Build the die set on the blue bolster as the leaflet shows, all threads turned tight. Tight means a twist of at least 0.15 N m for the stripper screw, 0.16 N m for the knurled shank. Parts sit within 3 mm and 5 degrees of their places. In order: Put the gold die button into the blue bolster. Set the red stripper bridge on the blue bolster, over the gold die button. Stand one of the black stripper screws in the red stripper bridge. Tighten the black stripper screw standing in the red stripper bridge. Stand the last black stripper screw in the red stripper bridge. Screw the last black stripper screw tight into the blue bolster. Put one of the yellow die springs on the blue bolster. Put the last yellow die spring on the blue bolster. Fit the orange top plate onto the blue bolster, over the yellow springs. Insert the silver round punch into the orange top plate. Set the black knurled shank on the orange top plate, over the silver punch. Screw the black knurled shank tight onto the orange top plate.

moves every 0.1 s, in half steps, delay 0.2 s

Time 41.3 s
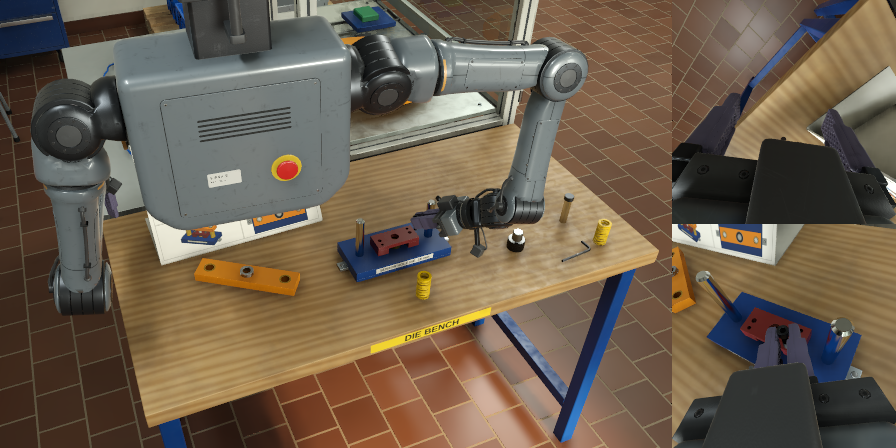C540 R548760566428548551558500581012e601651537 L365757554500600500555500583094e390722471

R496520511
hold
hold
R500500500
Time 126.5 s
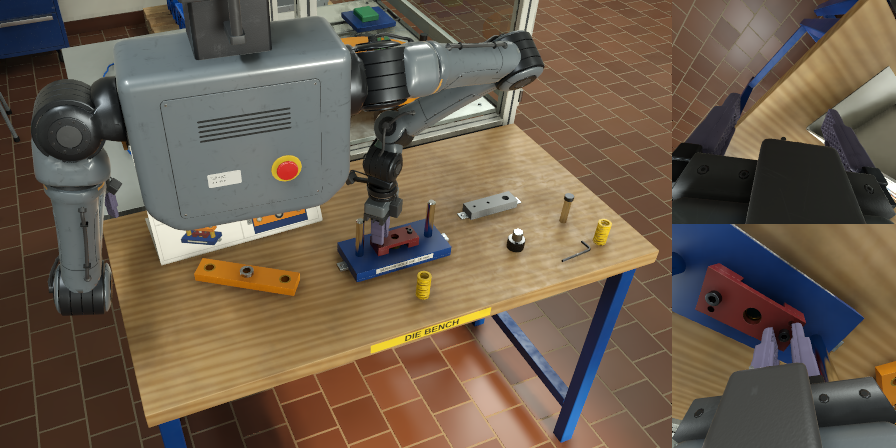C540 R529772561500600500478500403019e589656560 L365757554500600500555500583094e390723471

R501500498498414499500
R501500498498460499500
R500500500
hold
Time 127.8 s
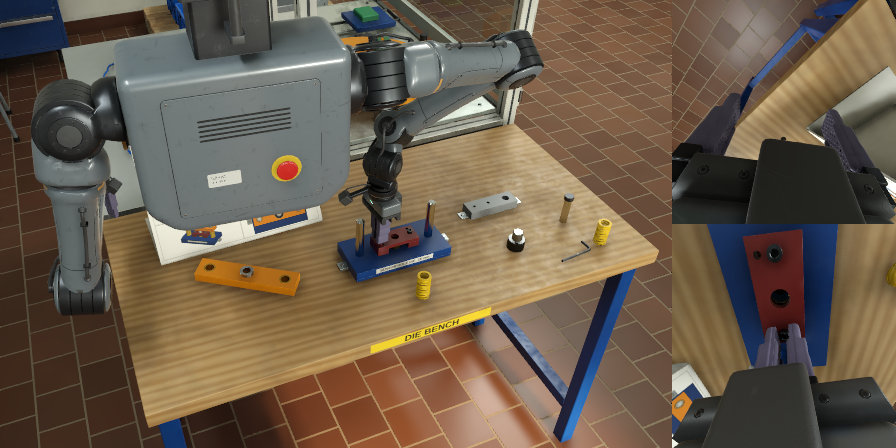C540 R529772561500600500544500410012e589656560 L365757554500600500555500583094e390723471

R500500500500602500500
R500500500500604500500
R500500500502606501500
R500500500502606501500
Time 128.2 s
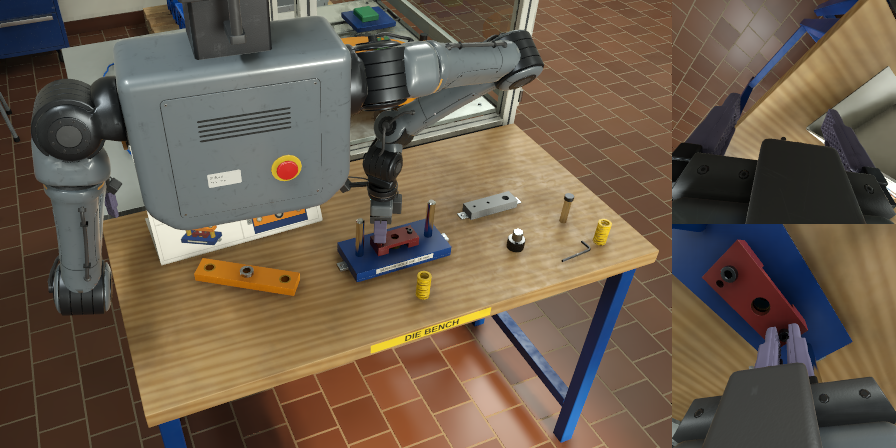C540 R529772561500600500473500404012e589656560 L365757554500600500555500583094e390722471

R500500500500606500500
R500500500500606500500e500500500
R500500500500606500500
R500500500500606500500
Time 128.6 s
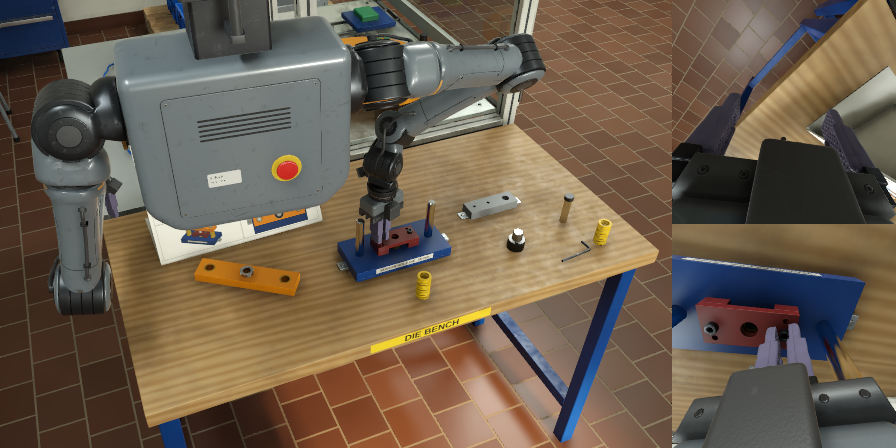C540 R529772561500600500412500453012e590657558 L365757554500600500555500583094e390722471

R500500500500606500500
R500500500500606500500
R500500500500606500500e500500500
R500500500500606500500
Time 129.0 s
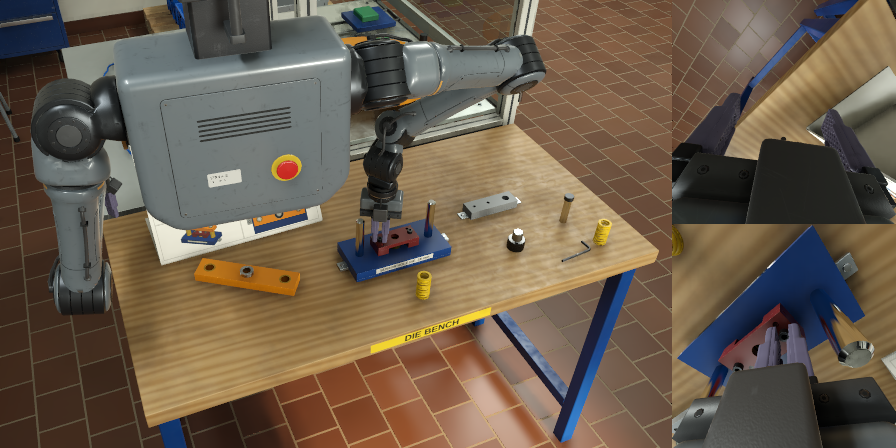C540 R529772561500600500405500532012e590657558 L365757554500600500555500583094e390722471

R500498500500604500500
R500498500500604500500
R500498500500606500500
R500498500500606500500
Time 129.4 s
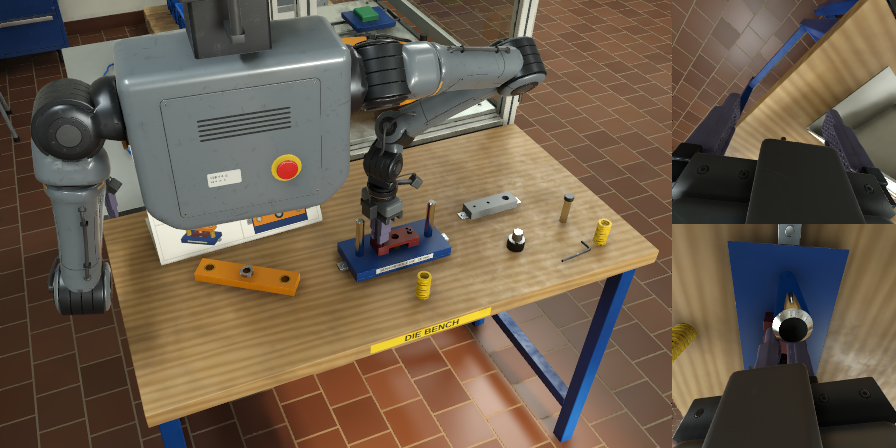C540 R529772561500600500457500591012e590658557 L365757554500600500555500583094e390722471

R500498500500606500500e499498502
R500498500500606500500
R500498500500606500500
R500500500500606500500
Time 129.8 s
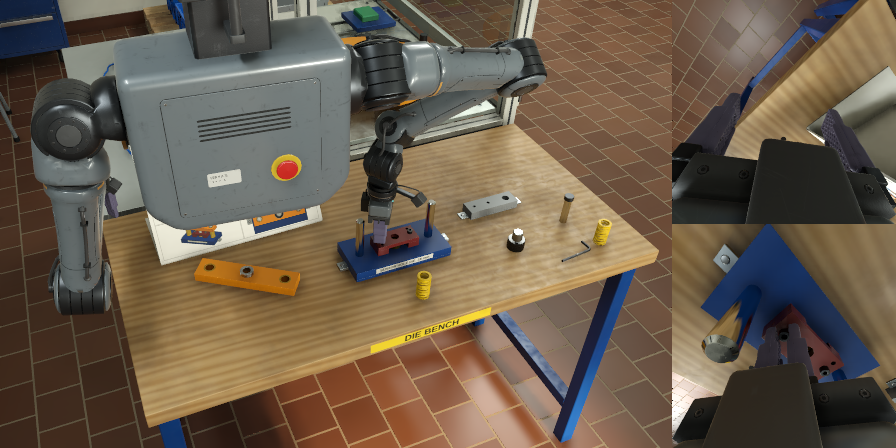C540 R529772561500600500537500593012e590658557 L365757554500600500555500583094e390722471

R500500500500606500500
R500500500500608500500
R500500500500606500500
R501500498500600500500e499498502
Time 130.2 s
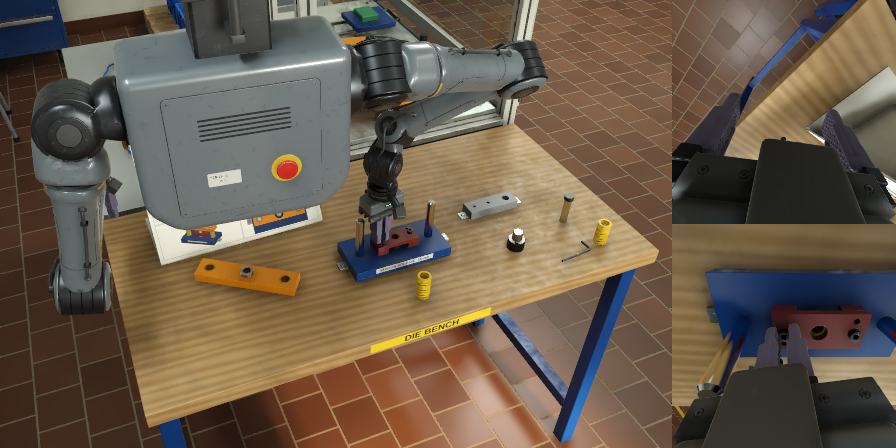C540 R529772561500600500593500537012e591659556 L365757554500600500555500583094e390722471

R500500500500574500500
R500500500500544500500
R500500500500522500500
R500500500500512500500
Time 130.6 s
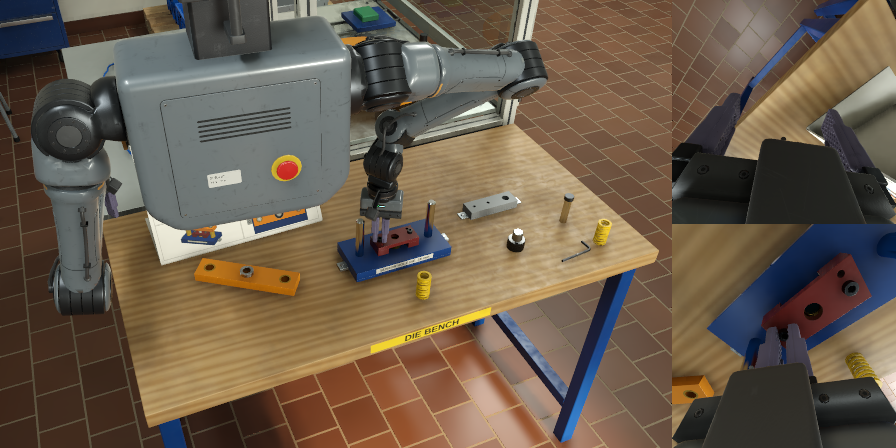C540 R529772561500600500598500482011e591659556 L365757554500600500555500583094e390723471

R500500500500508500500
R500500500500506500500
hold
hold
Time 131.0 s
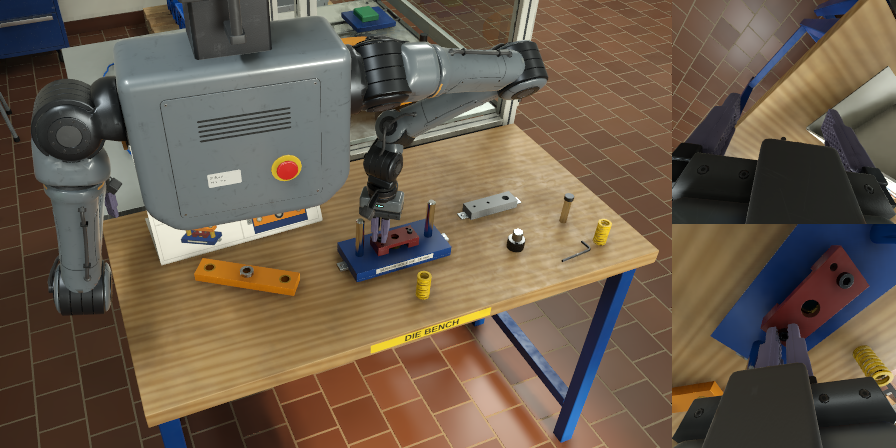C540 R529772561500600500597500476011e591659556 L365757554500600500555500583094e390722471

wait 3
R500502500
hold
hold
R500502500500502500510
R500502500500502500509
hold
hold
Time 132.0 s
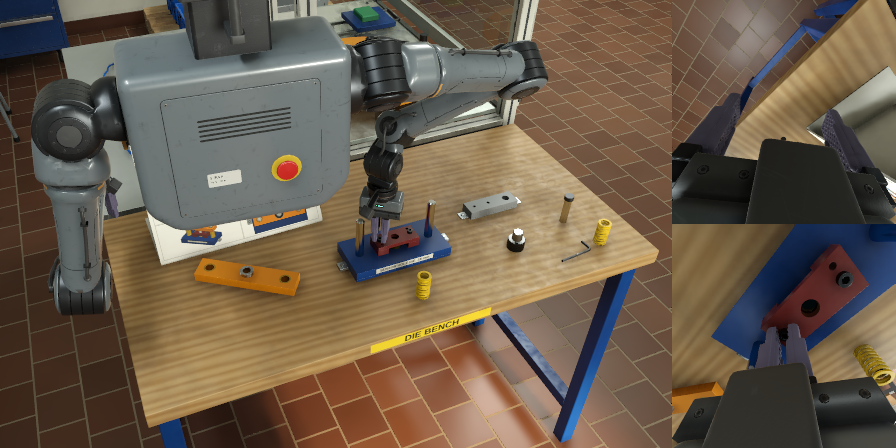C540 R529772561500600500597500475011e591659556 L365757554500600500555500583094e390722471

hold
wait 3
R500474500
R506448502500498500500
R532438506500494500500
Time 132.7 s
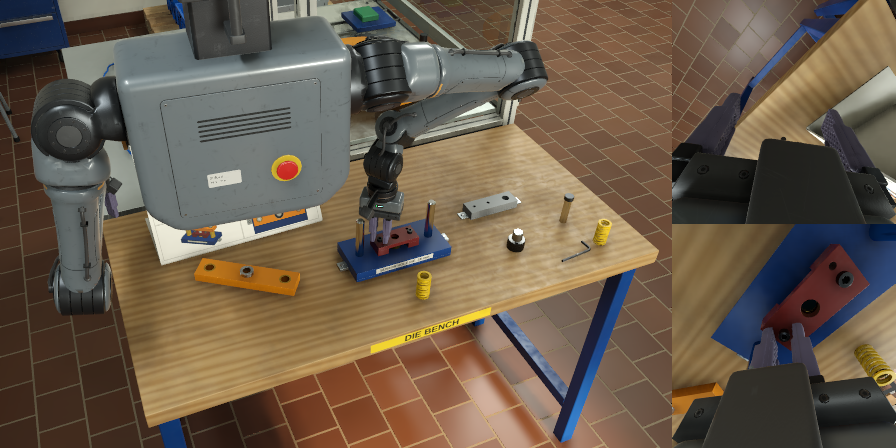C540 R529771561500600499597500475020e592658555 L365757554500600500555500583094e390723471

R559440506498488499528
R582458507496478501500
R594478508493468502500
R598492509492464500500
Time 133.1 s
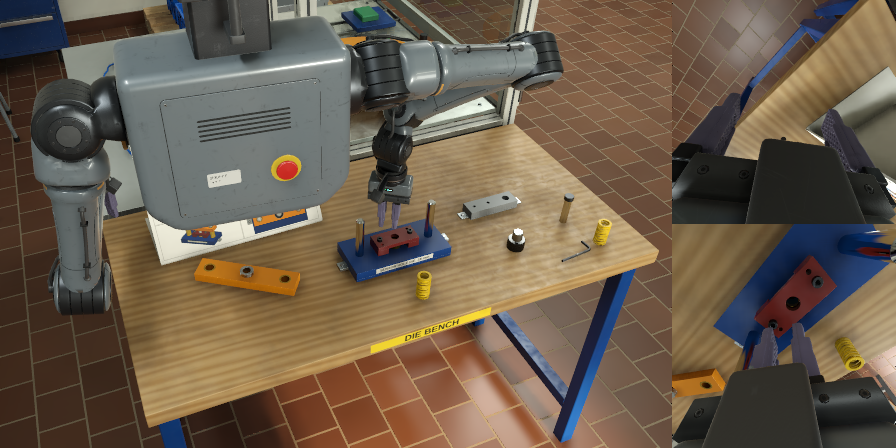C540 R538758562500600499598500482020e599646544 L365757554500600500555500583094e390723471

R596498509492464500500
R593500510492464500500
R594500508492464498500
R594502508492462498500
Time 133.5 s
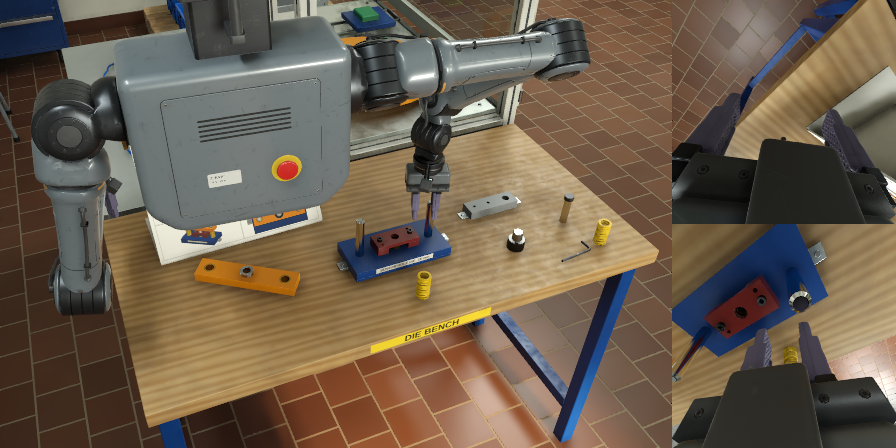C540 R559757564500600493600500509047e603637534 L365757554500600500555500583094e390723471

R596504509492462498500
R595502511494464498500e502494488
R595502511495464496500e504498487
R594502508493462496500
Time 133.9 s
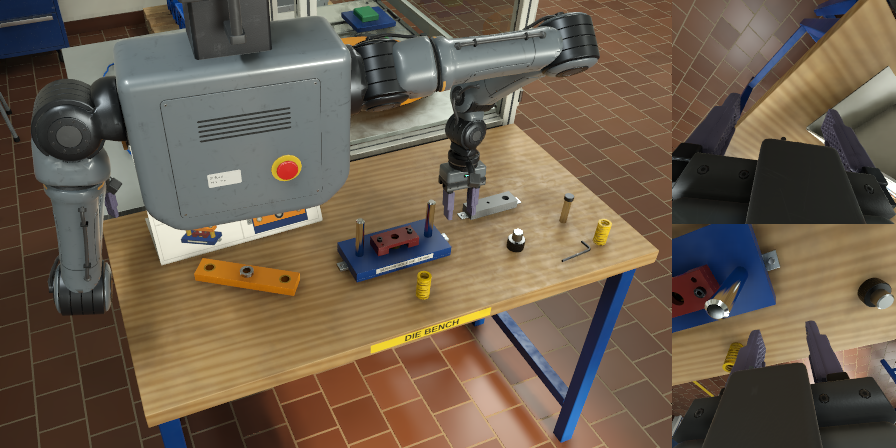C540 R580757566505599488593500536048e604634531 L365757554500600500555500583094e390723471

R595502511493462496500
R595502511494462494500
R595502511495462494500
R595502511495464494500
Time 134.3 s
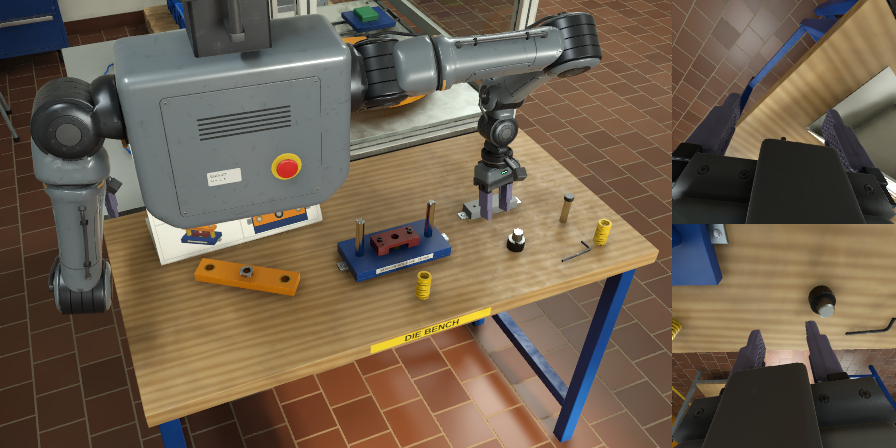C540 R602758568511598485579500561048e604634530 L365757554500600500555500583094e390722471

R597502511496464492500
R596500513496462492500
R597500511496462492500
R595502513496462492500
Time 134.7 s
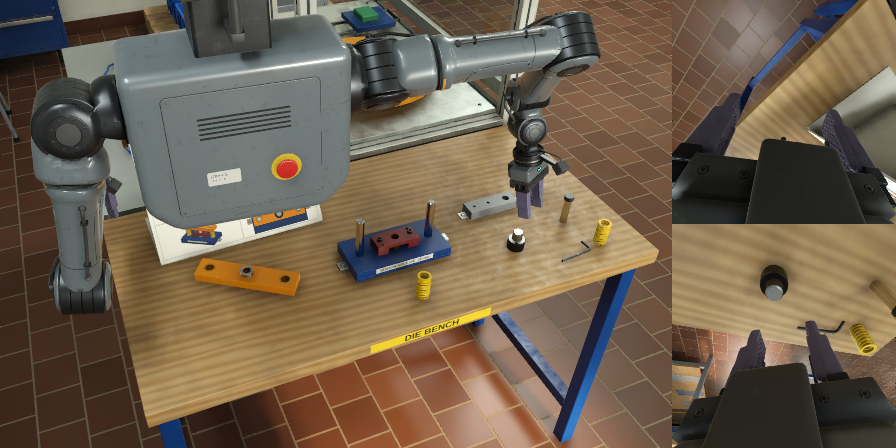C540 R623758570520597486559500581048e603634532 L365757554500600500555500583094e390722471

R595502513496462492500
R596502513499464491500
R598504514499464491500
R601508512498470493500
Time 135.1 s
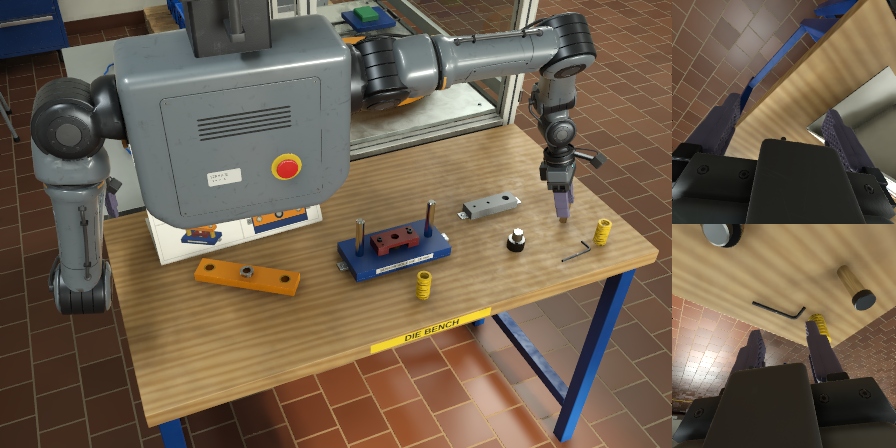C540 R645759573528595490533500594048e602637536 L365757554500600500555500583094e390722471

R595514513499478496500
R564524509501488498500
R530532505
R510524501
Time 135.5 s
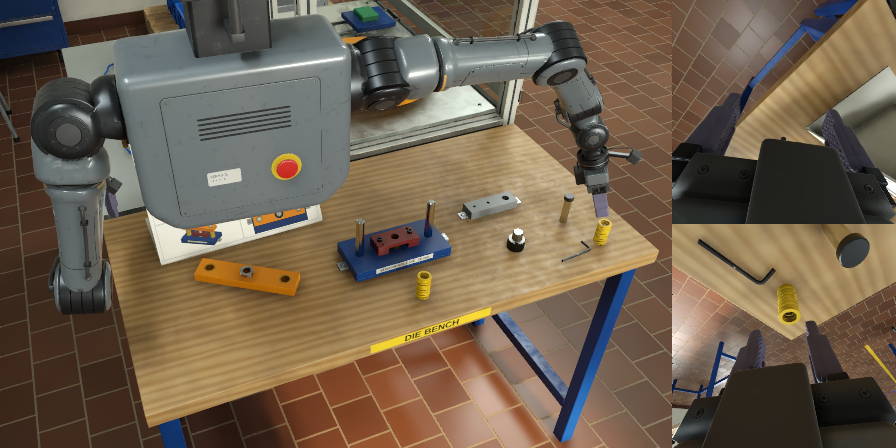C540 R664760575533594494515501599048e601644540 L365757554500600500555500583094e390722471

R502508501501500498500
hold
hold
R500516500
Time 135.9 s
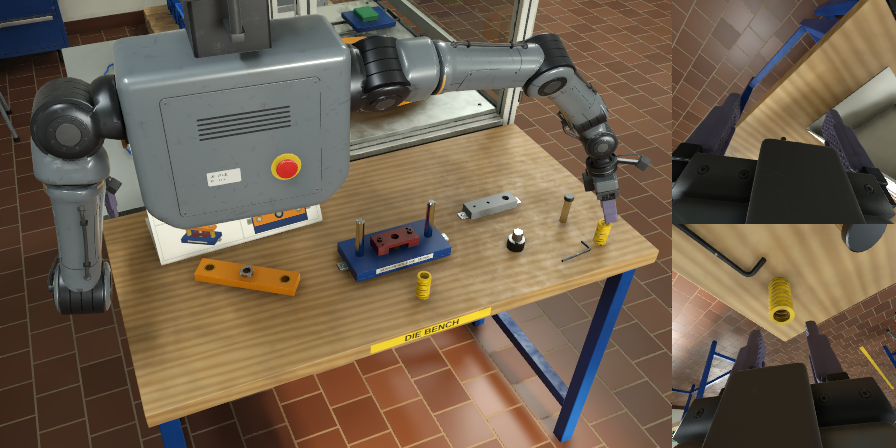C540 R668765576534594495513500599048e599650543 L365757554500600500555500583094e390722471

R500532500
R498544499
R499548497
R500544500
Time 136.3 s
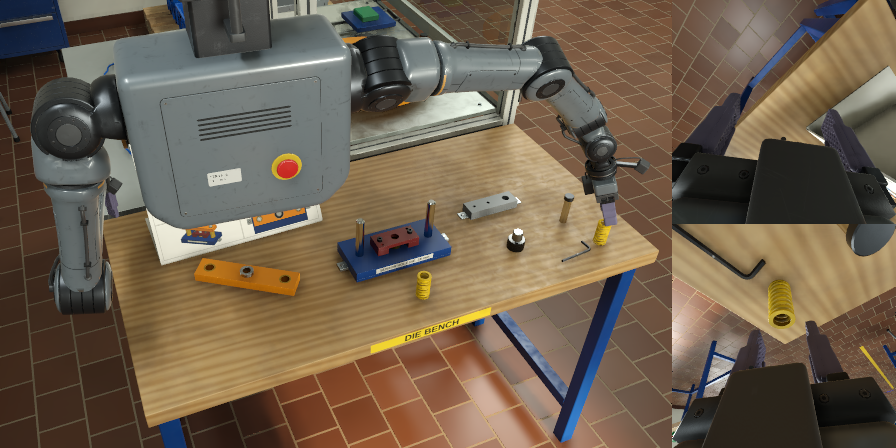C540 R668770576534594495513500599048e597656546 L365757554500600500555500583094e390722471

R500532500
R500516500
hold
hold
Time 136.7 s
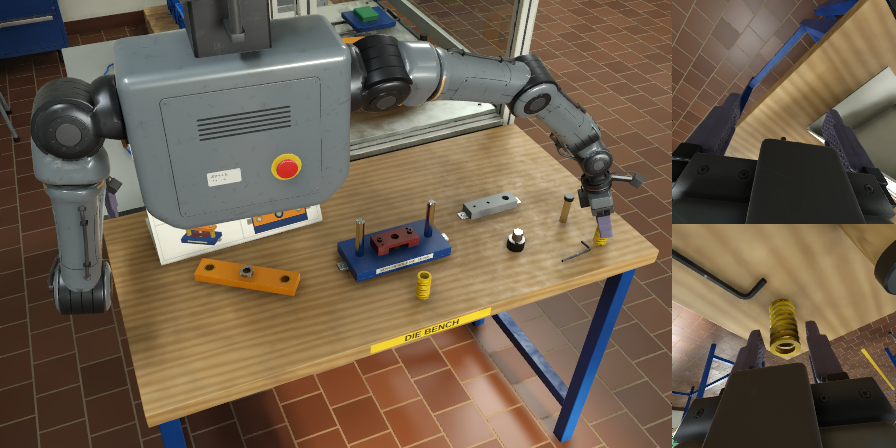C540 R668778576534594495513500599048e594664548 L365757554500600500555500583094e390722471

R499500502502500501460
R499500502502500501460
R500500500500500500460
hold
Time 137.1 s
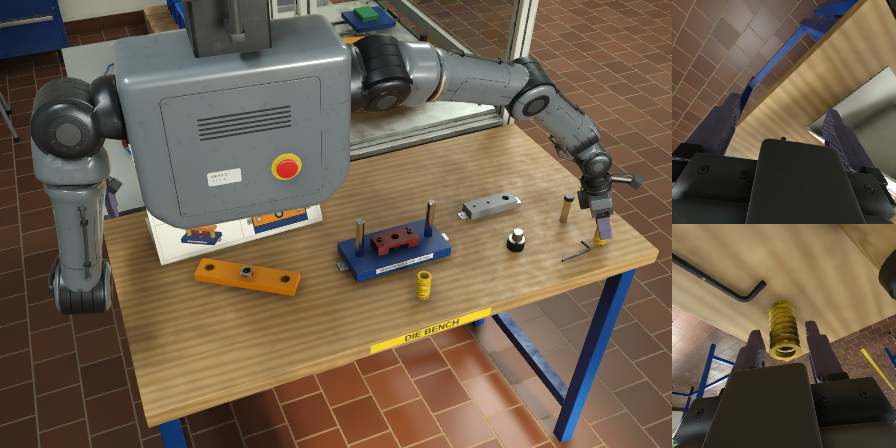C540 R668778576534594496513500599048e594664547 L365757554500600500555500583094e390722471

R500500500500500500460
hold
hold
hold
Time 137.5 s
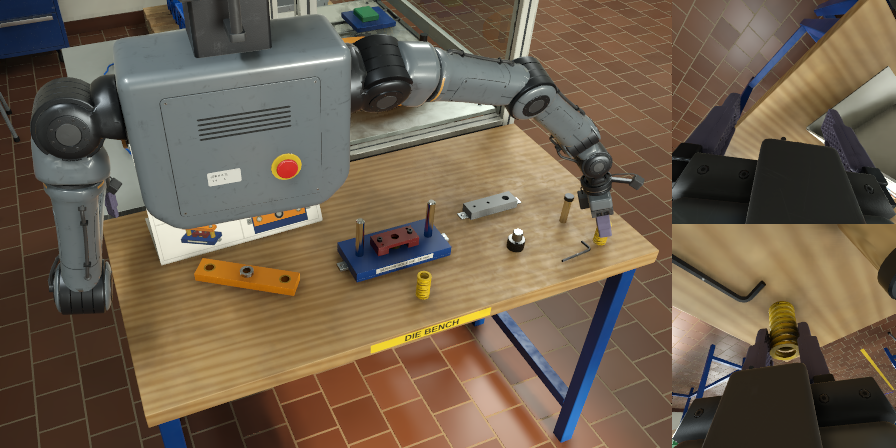C540 R668778576534594496513500599031e594664547 L365757554500600500555500583094e390722471

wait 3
R500496500 L500498500
R500488500e501484503 L500488500e500492500
R502476501e501472503 L500476500e500478500
R502462501e500462500 L499464502e501466498
R501454498e503452499 L500456500e498460499
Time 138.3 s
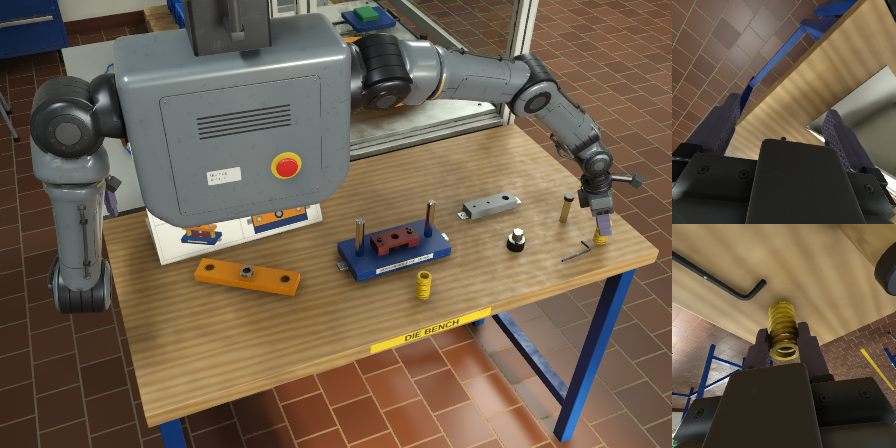C540 R668775576534594496513500599031e594661548 L365754554500600500555500583094e390720471

R501448498e505446497 L500450500e496458499
R500450500e503450497 L500452500e498458499
R499454502e503454499 L500454500e498458499
R500462500e499462502 L500460500e501460498
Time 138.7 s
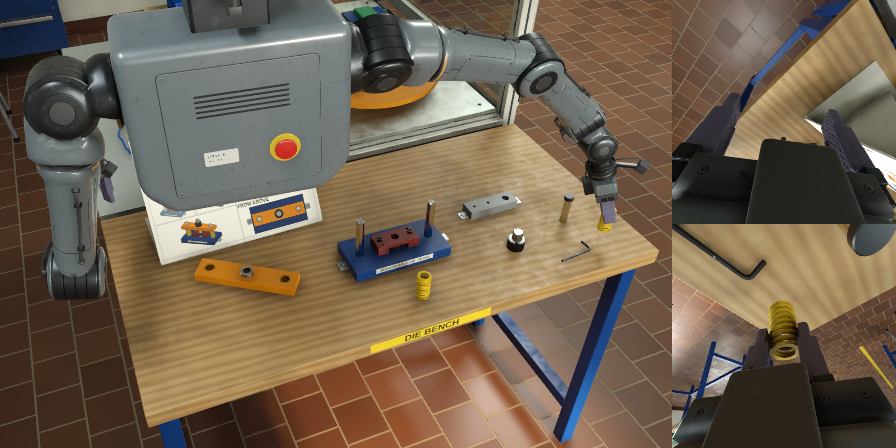C540 R668764576534594496513500599031e595649547 L365743554500600500555500583094e389710471

R500462500e499462502 L500462500e501460498
R500460500e500460500 L502462501e501460498
R500458500e500460500 L502462501e501460498
R500460500e500460500 L500462500e503460499
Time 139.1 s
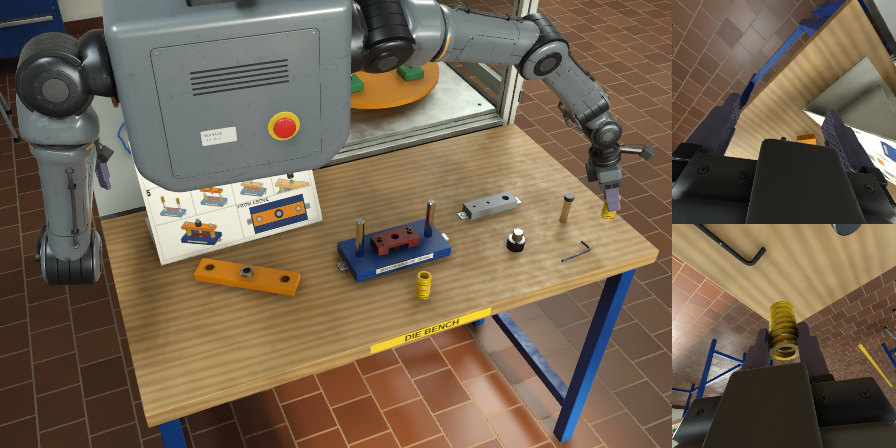C540 R668755576534594496513500599031e595640547 L365734554500600500555500583094e389701471

R500460500e500460500 L500460500e500460500
R500460500e500458500 L500458500e498460499
R500460500e500460500 L500460500e500460500
R500460500e500462500 L500462500e503460499
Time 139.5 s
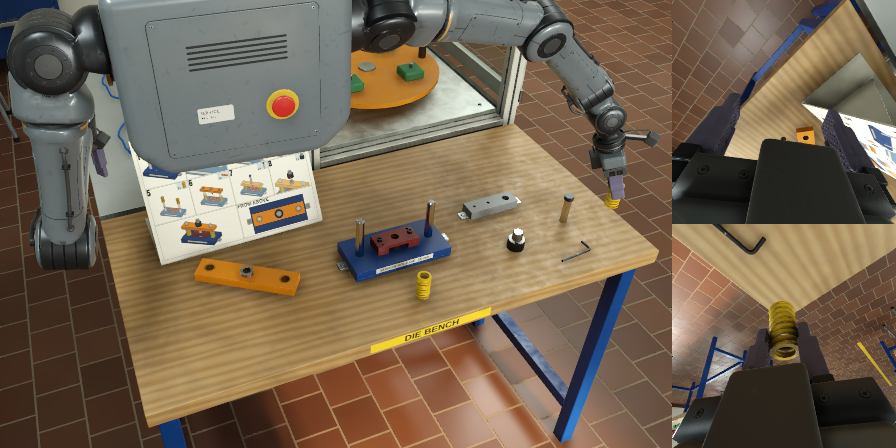C540 R668746576534594496513500599031e595631547 L365725554500600500555500583094e389692471

R500462500e497464501 L500464500e503460499
R500470500e495472503 L500470500e505460497
R500482500e495484503 L500482500e505472497
R500494500 L500494500
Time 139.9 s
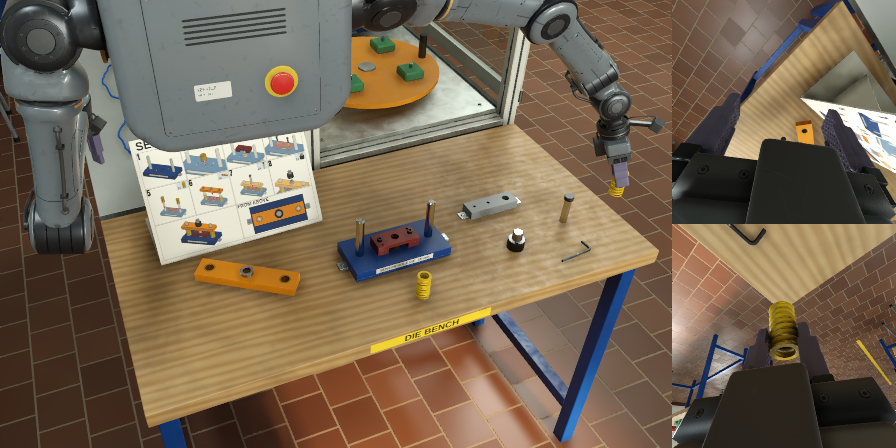C540 R668738576534594496513500599031e594624548 L365717554500600500555500583094e390683471

hold
hold
hold
hold
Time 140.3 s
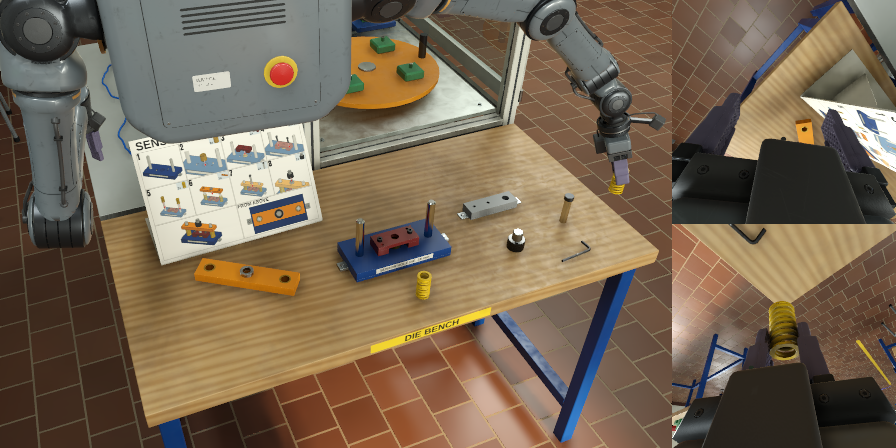C540 R668738576534594496513500599031e594623548 L365717554500600500555500583094e390682471

R479498500
R453498498
R429496499
R410496499
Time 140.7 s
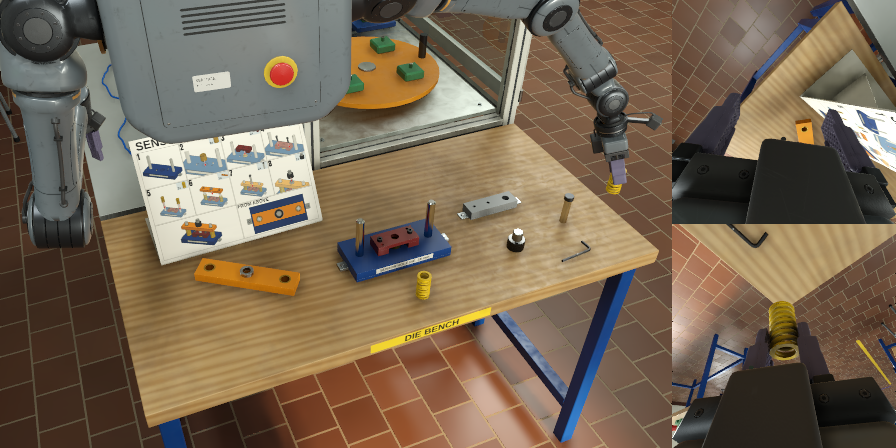C540 R663738576534594496513499599031e596618546 L365717554500600500555500583094e390682471

R400496498
R398498498
R399498496
R398498498
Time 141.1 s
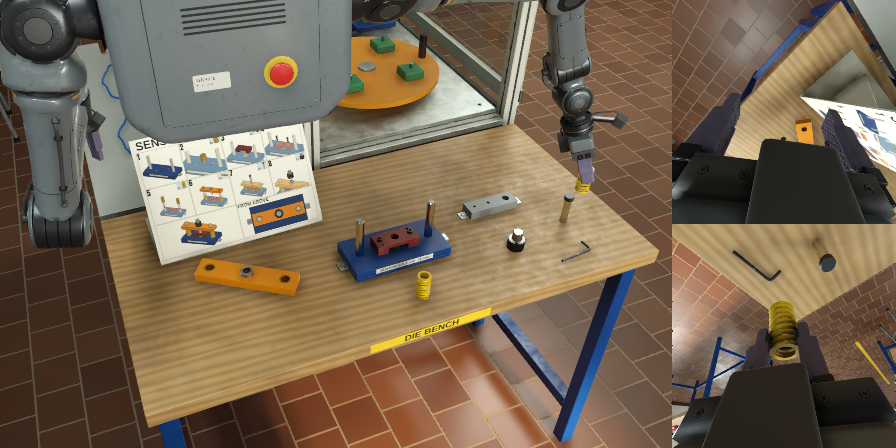C540 R642737575534594496513499599031e600608542 L365717554500600500555500583094e390682471

R396498497
R398498498
R398498498
R398498498
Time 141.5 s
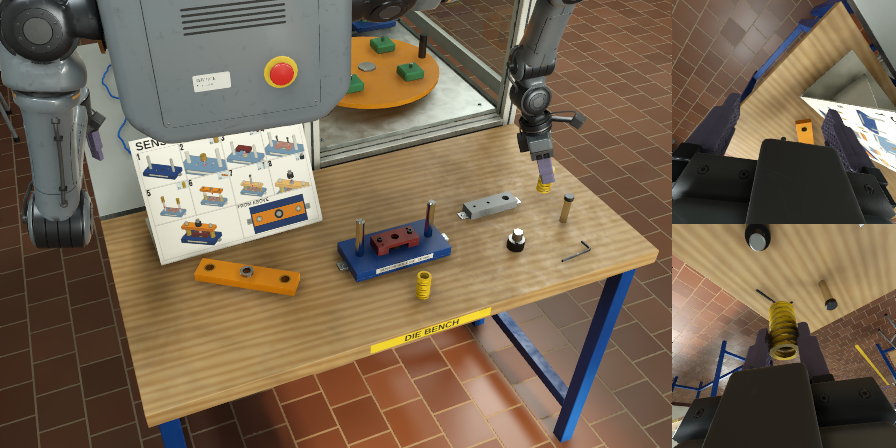C540 R619736575534594496513499599031e600605541 L365717554500600500555500583094e390682471

R398498498
R398498498
R398498498
R398498498
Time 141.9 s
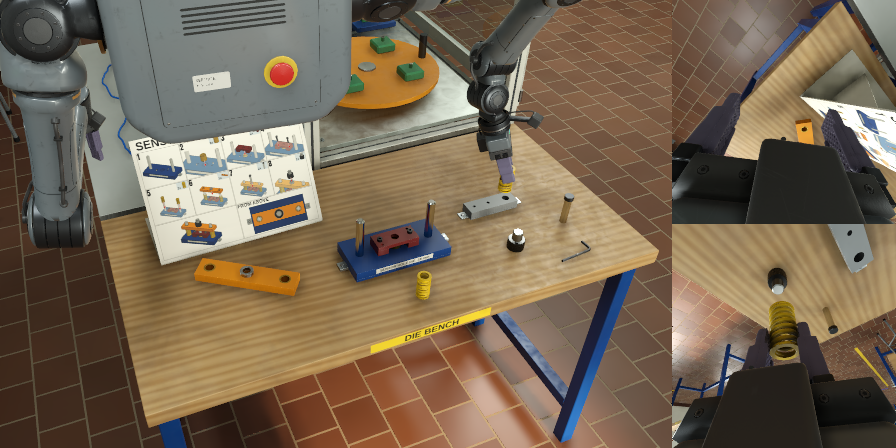C540 R596736574534594496513499599031e599608544 L365717554500600500555500583094e390682471

R398500498
R401502496e472536542
R403504497
R412510500
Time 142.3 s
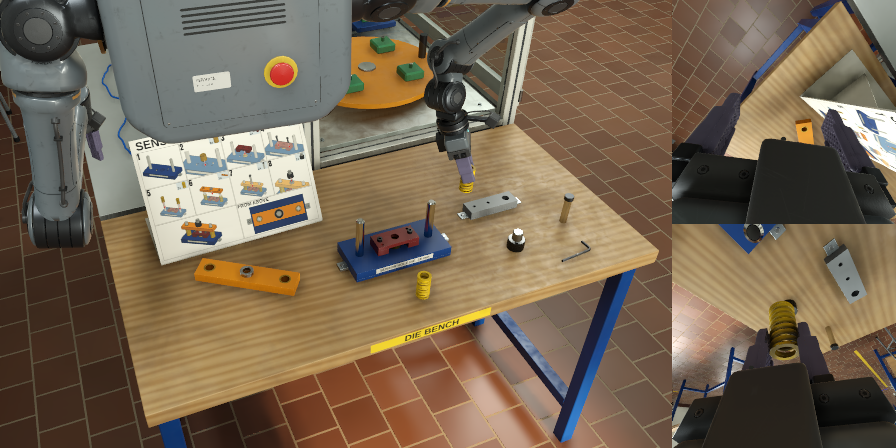C540 R574736573534594496513499599031e594615551 L365717554500600500555500583094e390682471

R442522497
R473528498
R494520500
hold
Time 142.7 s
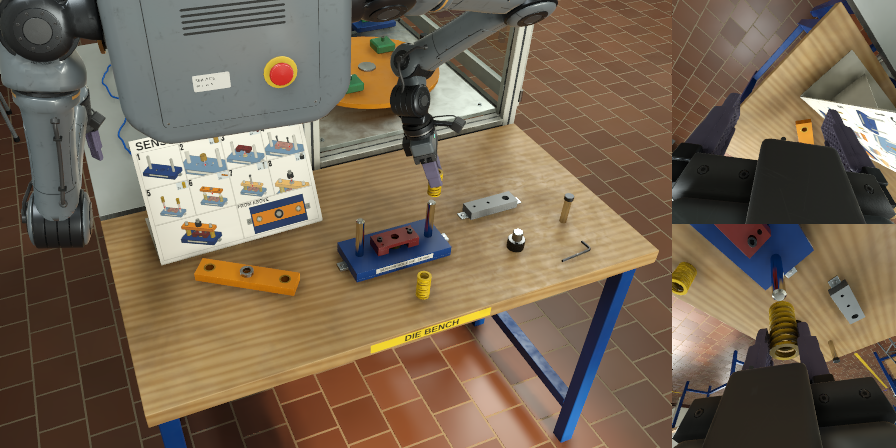C540 R560740573534594496513500599031e588623558 L365716554500600500555500583094e390682471

hold
hold
R500514500
R500530500502500501500
R500538500
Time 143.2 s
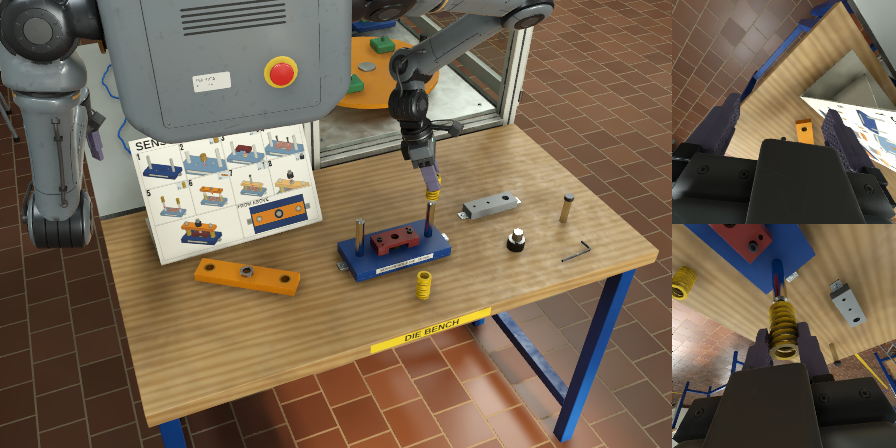C540 R560741573534594496513499599031e587624558 L365717554500600500555500583094e390682471

R503544499
R500558500
R500572500
R500576500
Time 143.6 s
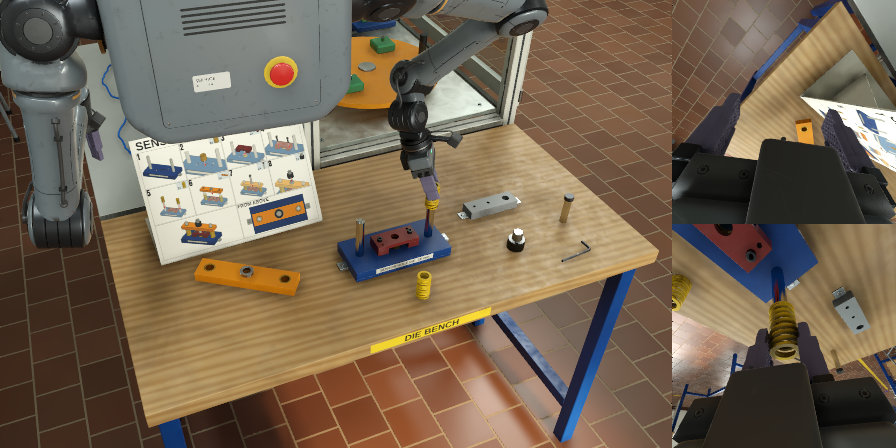C540 R560751573534594497513499599031e584630559 L365716554500600500555500583094e390682471

R500572500
R500558500e470534508
R500540500
R500520500
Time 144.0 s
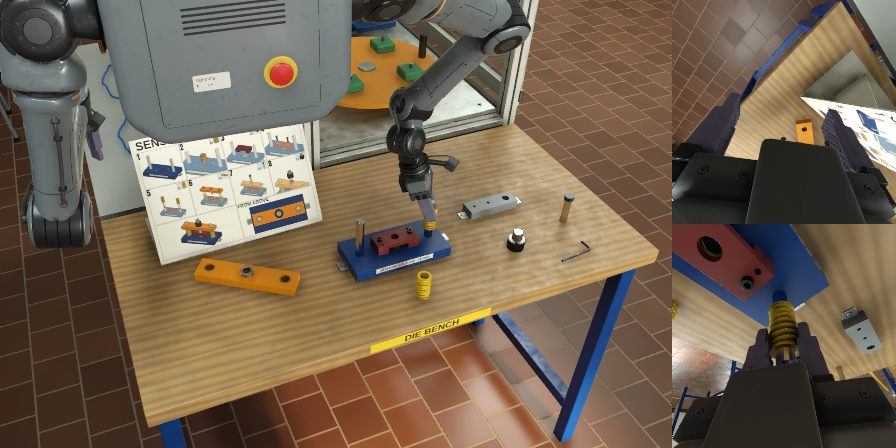C540 R560765573534594496513499599031e579638560 L365716554500600500555500583094e390682471

hold
hold
hold
R500502500500500500510
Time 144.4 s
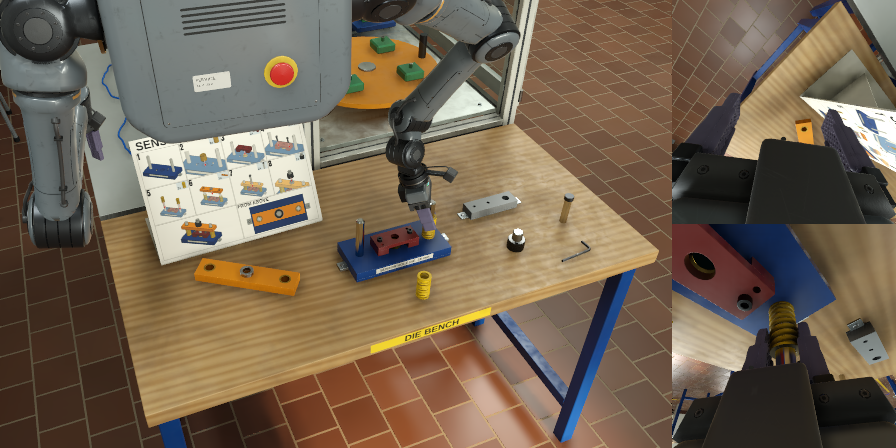C540 R560771573534594497513499599031e575641561 L365717554500600500555500583094e390682471

R500502500500500500508
hold
hold
hold
hold
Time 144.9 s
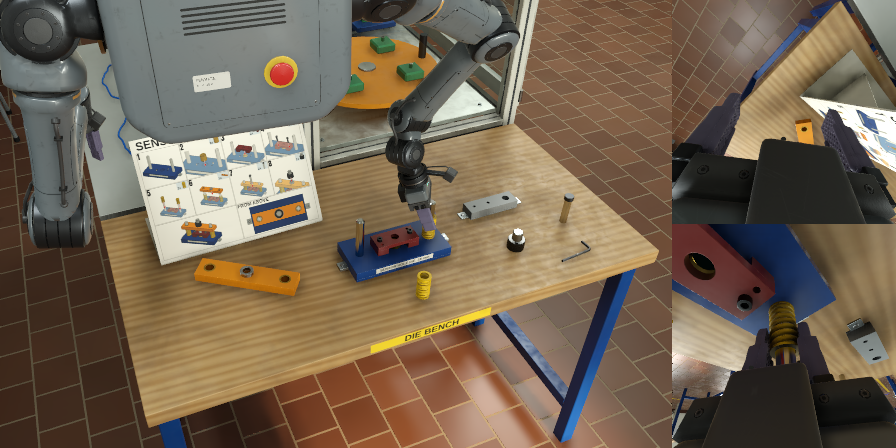C540 R560771573534594496513499599039e575642561 L365717554500600500555500583094e390682471

hold
hold
R500476500
R500448500
R502424501
